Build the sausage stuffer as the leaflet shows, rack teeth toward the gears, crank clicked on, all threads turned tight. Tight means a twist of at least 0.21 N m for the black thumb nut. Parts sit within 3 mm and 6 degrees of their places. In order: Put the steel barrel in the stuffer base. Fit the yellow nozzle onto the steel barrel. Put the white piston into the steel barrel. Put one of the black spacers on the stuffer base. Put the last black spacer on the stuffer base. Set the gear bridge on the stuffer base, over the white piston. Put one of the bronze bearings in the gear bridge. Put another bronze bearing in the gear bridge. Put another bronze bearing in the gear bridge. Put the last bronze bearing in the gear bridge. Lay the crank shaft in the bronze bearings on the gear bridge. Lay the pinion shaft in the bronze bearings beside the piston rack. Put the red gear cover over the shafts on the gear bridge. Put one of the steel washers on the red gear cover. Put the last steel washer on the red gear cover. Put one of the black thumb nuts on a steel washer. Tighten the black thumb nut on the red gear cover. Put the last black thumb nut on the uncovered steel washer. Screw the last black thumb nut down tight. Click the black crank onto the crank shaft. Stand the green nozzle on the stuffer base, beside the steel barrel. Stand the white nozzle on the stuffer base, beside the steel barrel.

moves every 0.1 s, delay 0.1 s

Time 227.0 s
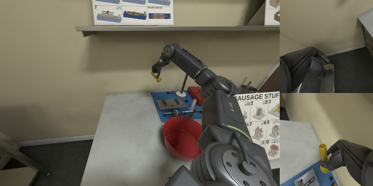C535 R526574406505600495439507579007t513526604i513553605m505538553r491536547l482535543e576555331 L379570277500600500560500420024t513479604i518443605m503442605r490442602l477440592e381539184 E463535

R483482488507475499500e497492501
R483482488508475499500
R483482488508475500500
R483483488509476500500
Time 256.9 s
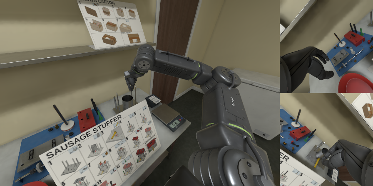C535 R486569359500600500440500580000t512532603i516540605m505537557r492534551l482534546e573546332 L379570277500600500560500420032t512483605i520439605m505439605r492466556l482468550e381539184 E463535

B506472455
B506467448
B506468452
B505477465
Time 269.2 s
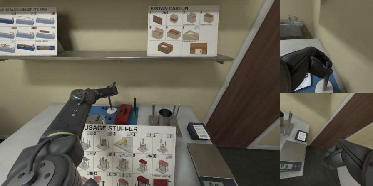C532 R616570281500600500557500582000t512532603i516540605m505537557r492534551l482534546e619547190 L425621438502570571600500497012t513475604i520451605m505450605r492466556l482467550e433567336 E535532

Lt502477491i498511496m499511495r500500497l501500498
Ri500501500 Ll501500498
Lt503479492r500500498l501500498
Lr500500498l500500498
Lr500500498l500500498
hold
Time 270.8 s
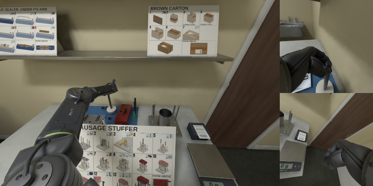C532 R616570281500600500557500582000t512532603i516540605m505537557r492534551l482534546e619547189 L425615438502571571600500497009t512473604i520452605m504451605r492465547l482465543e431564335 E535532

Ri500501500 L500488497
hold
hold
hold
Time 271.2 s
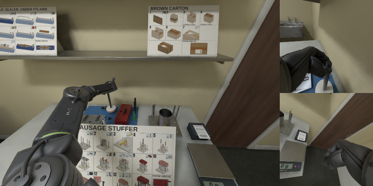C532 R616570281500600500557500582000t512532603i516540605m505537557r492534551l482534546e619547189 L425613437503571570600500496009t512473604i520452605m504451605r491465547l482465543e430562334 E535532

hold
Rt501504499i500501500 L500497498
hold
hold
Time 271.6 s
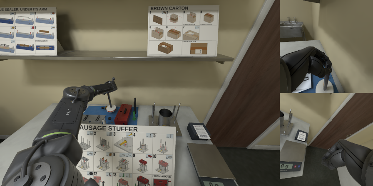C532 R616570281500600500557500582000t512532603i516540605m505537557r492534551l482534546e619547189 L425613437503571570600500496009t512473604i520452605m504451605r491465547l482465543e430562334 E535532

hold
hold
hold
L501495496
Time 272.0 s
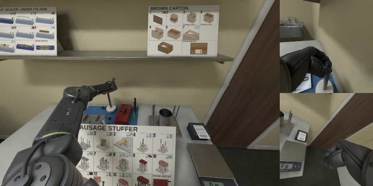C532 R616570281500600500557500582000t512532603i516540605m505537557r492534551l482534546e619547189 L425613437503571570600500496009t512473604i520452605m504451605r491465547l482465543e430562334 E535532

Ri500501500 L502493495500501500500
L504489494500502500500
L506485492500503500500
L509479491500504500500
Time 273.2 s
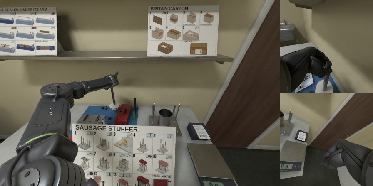C532 R616571281500600500557500582000t512532603i516540605m505537557r492534551l482534546e619547189 L439596429515571569598500478009t512473604i519452605m504452605r491464547l482465543e418555329 E535532

L538483480500511500500
L539484478500512499500
L539485477500512499500
Ri500501500 L538485476500512500500e498494498
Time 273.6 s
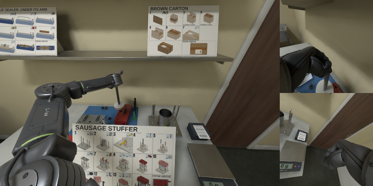C532 R616571281500600500557500582000t512532603i516540605m505537557r492534551l482534546e618547189 L452591423524571567594500466009t512473604i519452605m504452605r491464547l482465543e416555328 E535532

L537485475500512500500
L537485474500512500500
L536486473500512500500
Rt500503499 L535487472500512500500
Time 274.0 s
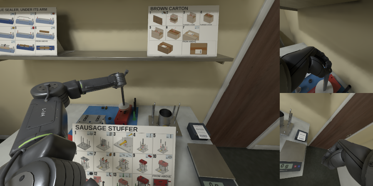C532 R616570281500600500557500582000t512532603i516540605m505537557r492534551l482534546e618547190 L464587416532571563589501454009t512473604i519452605m504452605r491464547l482465543e415553327 E535532

Ri500501500 L535487472500513500500
L535488471500513500500
L535488471500513500500
Ri500501500 L534490470500513499500e501495500
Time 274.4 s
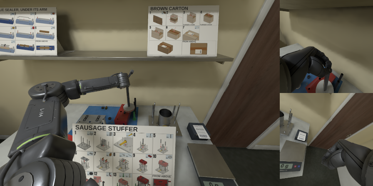C532 R616570281500600500557500582000t512532603i516540605m505537557r492534551l482534546e618547190 L476583407540571558582501442009t512473604i519452605m504452605r491464547l482465543e414553326 E535532

L534490470499514499500e503494501
L534491470499514500500e504495502
L535491470500514500500e506494503
L535492470500514500500
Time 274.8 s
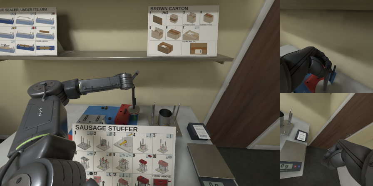C532 R616570281500600500557500582000t512532603i516540605m505537557r492534551l482534546e618547190 L487581398548571551572500431009t512473604i519452605m504452605r491464547l482465543e415551326 E535532

Ri500501500 L535492471500515500500
L535492472500515500500
L535493473500515500500
L536494474500515500500
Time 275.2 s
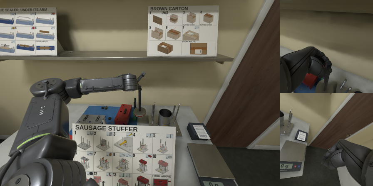C532 R616571281500600500557500582000t512532603i516540605m505537557r492534551l482534546e618547190 L499579389556571543560501420009t512473604i519452605m504452605r491464547l482465543e416550327 E535532

L537494475500516499500
Ri500501500 L539494477500516499500e517493508
Rt501504499 L540495480500515500500t503479491i499510496m501511494e520491509
L541495484500515500500e524491510
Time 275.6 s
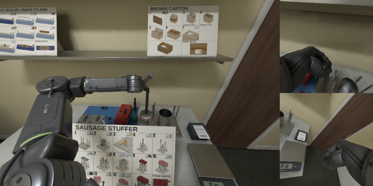C532 R616571281500600500557500582000t512532603i516540605m505537557r492534551l482534546e618547190 L512578381563571533546501411009t512473604i519452605m504452605r491464547l482465543e420549330 E535532

L542496487500514500500e525491510
L542496492500514500500m498510495
L542497496500514500500
L540497502500513500500
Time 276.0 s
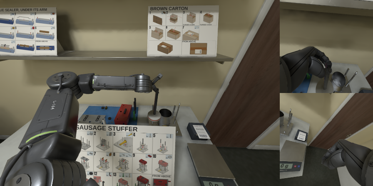C532 R616570281500600500557500582000t512532603i516540605m505537557r492534551l482534546e618547190 L526577377566571522531501405009t511473604i519452605m505451605r491464547l482465543e428545333 E535532

L538498508500513499500
Ri500501500 L534498516500513499500
L531498523500513499500e527498507
L527501529501512499500t503479492m500511494e526499506
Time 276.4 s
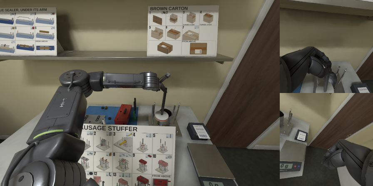C532 R616570281500600500557500582000t512532603i516540605m505537557r492534551l482534546e618547190 L538577380569572512517500401009t511473604i519452605m504451605r491464547l482465543e437545336 E535532

L523503532501512499500
L519505532501511499500
Ri500501500 L515506530501509499500
L512507526501507499500
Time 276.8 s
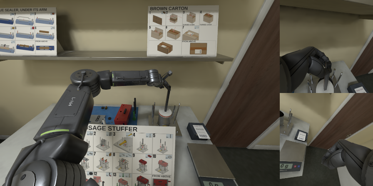C532 R616571281500600500557500582000t512532603i516540605m505537557r492534551l482534546e618547189 L547579390570571502503500400009t511473604i519452605m504451605r491464547l482465543e445545337 E535532

L509507521501506500500
Rt500503499 L507506514
L504505509500502500500
Ri500501500 L502503504
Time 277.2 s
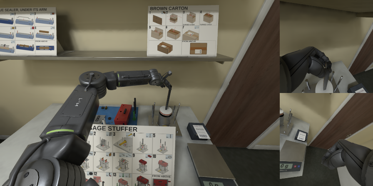C532 R616570281500600500557500582000t512532603i516540605m505537557r492534551l482534546e618547189 L550582396570571498496500400009t511473604i519452605m504451605r491464547l482465543e451547338 E535532

hold
hold
Ri500501500
hold
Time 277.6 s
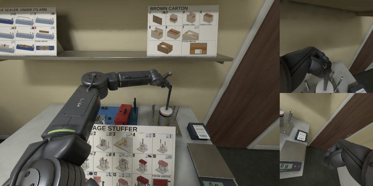C532 R616570281500600500557500582000t512532603i516540605m505537557r492534551l482534546e618547189 L551583397570571497496500400009t511473604i519452605m504452605r491464547l482465543e452548339 E535532

hold
hold
hold
Ri500501500 L497498498
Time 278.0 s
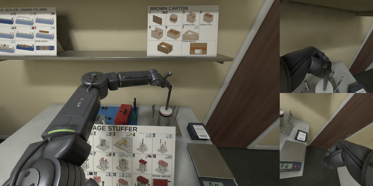C532 R616570281500600500557500582000t512532603i516540605m505537557r492534551l482534546e618547189 L551583397570571497496500400009t511473604i519452605m504452605r491464547l482465543e452548339 E535532

hold
hold
hold
hold
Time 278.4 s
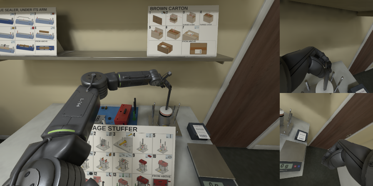C532 R616570281500600500557500582000t512532603i516540605m505537557r492534551l482534546e618547189 L551583397570571498496500400009t511473604i519452605m504452605r491464547l482465543e452548339 E535532

Ri500501500
hold
Rt501504499
hold
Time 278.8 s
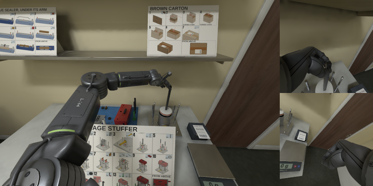C532 R616570281500600500557500582000t512532603i516540605m505537557r492534551l482534546e618547189 L551583397570571498496500400009t511473604i519452605m504452605r491464547l482465543e452548339 E535532

hold
Lt505479492m501512494
hold
hold
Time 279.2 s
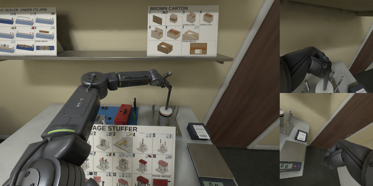C532 R616570281500600500557500582000t512532604i516540605m505537557r492534551l482534546e618547189 L551583397570571498496500400009t512473604i519452605m505452605r491464547l482465543e452548339 E535532

Ri500501500 Lm499510494
hold
hold
hold
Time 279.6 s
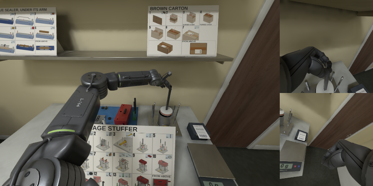C532 R616570281500600500557500582000t512532604i516540605m505537557r492534551l482534546e618547189 L551583397570571498496500400009t512473604i519452605m506452604r491464547l482465543e452548339 E535532

hold
Ri500501500
hold
Rt500503499
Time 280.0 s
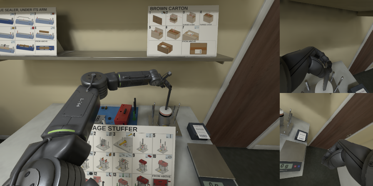C532 R616570281500600500557500582000t512532604i516540605m505537557r492534551l482534546e618547189 L551583397570571497496500400009t512473604i519452605m506452604r491464547l482465543e452548339 E535532

hold
Ri500501500
hold
hold
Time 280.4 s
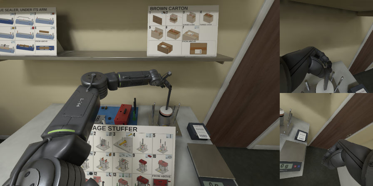C532 R616570281500600500557500582000t511532604i516540605m505537557r492534551l482534546e618547189 L551583397570571498496500400009t512473604i519452605m506452604r491464547l482465543e452548339 E535532

Ri500501500
hold
hold
hold
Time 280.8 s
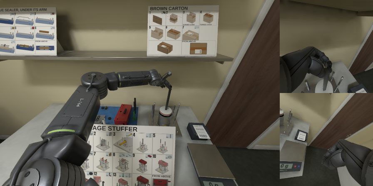C532 R616570281500600500557500582000t511532604i516540605m505537557r492534551l482534546e618547189 L551583397570571497496500400009t512473604i519452605m506452604r491464547l482465543e452548339 E535532

hold
Ri500501500
hold
hold
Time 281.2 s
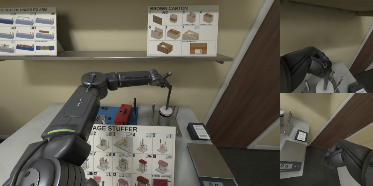C532 R616570281500600500557500582000t511532604i516540605m505537557r492534551l482534546e618547189 L551583397570571498496500400009t512473604i519452605m506452604r491464547l482465543e452548339 E535532

hold
hold
Ri500501500
hold
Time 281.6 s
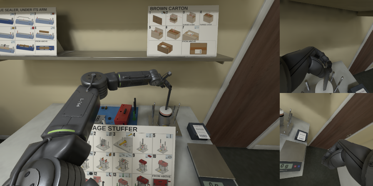C532 R616570281500600500557500582000t511532604i516540605m505537557r492534551l482534546e618547189 L551583397570571498496500400009t512473604i519452605m506452604r491464547l482465543e452548339 E535532

hold
hold
hold
Ri500501500
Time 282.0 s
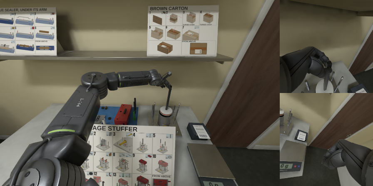C532 R616570281500600500557500582000t511532604i516540605m505537557r492534551l482534546e618547189 L551583397570571498496500400009t512473604i519452605m506452604r491464547l482465543e452548339 E535532

hold
Rt501504499
hold
hold
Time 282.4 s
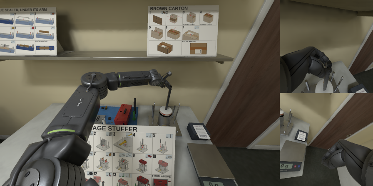C532 R616570281500600500557500582000t511532604i516540605m505537557r492534551l482534546e618547189 L551583397570571497496500400009t512473604i519452605m506452604r491464547l482465543e452548339 E535532

hold
hold
hold
Ri500501500
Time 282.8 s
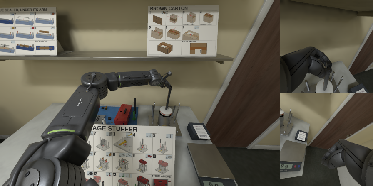C532 R616570281500600500557500582000t512532604i516540605m505537557r492534551l482534546e618547189 L551583397570571498496500400009t512473604i519452605m506452604r491464547l482465543e452548339 E535532

hold
hold
hold
hold
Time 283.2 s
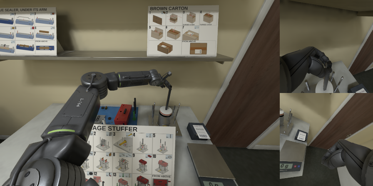C532 R616570281500600500557500582000t512532604i516540605m505537557r492534551l482534546e618547189 L551583397570571497496500400009t512473604i519452605m506452604r491464547l482465543e452548339 E535532

Ri500501500 L499499498
L499500498
L499501498
L499501498
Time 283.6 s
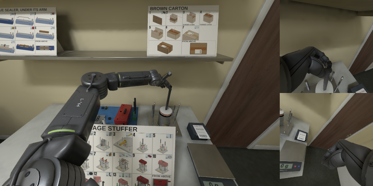C532 R616570281500600500557500582000t512532604i516540605m505537557r492534551l482534546e618547189 L551583397570571498496500400009t512473604i519452605m506452604r491464547l482465543e452548339 E535532

L499502498
Rt501503499i500501500 L499502497
L499502497
hold
